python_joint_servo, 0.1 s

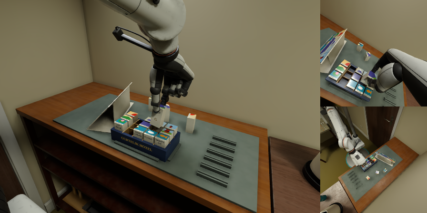R joints 15 -11 120 8 48 -37, 536 -45 176, -6 10 -99, 100 1 -6, 12, tips 21 43 176, 22 90 178, 10 64 90, -15 60 80, -31 60 72. Torso joints 412. Base. Camera 80 -277 436, 79 40 -46, 47 -88 5
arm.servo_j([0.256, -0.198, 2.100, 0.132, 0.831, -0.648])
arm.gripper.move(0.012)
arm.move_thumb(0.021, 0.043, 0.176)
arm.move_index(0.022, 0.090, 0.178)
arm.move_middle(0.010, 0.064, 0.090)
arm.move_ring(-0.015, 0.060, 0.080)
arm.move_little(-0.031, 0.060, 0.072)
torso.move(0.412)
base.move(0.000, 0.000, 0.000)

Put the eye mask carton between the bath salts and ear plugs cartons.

arm.servo_j([0.255, -0.197, 2.110, 0.140, 0.818, -0.649])
arm.gripper.move(0.000)
arm.move_thumb(0.022, 0.052, 0.174)
arm.move_index(0.023, 0.081, 0.176)
arm.move_middle(0.010, 0.063, 0.090)
arm.move_little(-0.030, 0.059, 0.072)
